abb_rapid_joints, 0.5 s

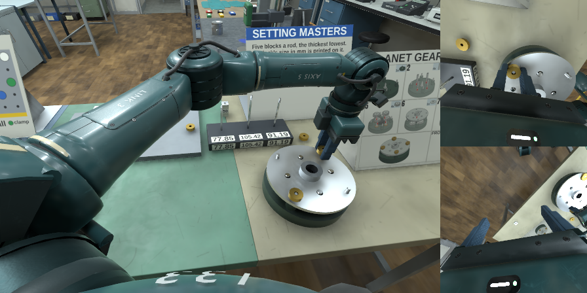R joints -16 134 38 100 -46 95 -147, 382 -291 335, 0 0 -100, 0 100 0, 110. L joints 91 6 -92 60 -89 89 -6, 556 11 79, 1 0 -100, -86 -51 -1, 26. Torso joints 373. Base. Head 30 43. Camera 100 42 446, 63 37 -69, 51 -86 0
T_ROB_R: MoveAbsJ [-15.7,134.1,38.1,100.0,-45.6,95.4,-146.6], vmax, fine, tool0;
T_ROB_R: g_MoveTo 110.0;
T_ROB_L: MoveAbsJ [90.9,5.8,-91.9,59.6,-88.9,88.6,-5.6], vmax, fine, tool0;
T_ROB_L: g_MoveTo 26.0;
Set_torso [373.4];
Set_base [0.0,0.0,0.0];
Set_head [30.5,43.3];

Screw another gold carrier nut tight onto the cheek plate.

T_ROB_L: MoveAbsJ [90.8,5.6,-91.8,59.7,-89.6,88.7,-65.9], vmax, fine, tool0;
T_ROB_L: g_MoveTo 18.0;
Set_base [-0.1,0.1,0.0];
Set_head [30.4,43.3];
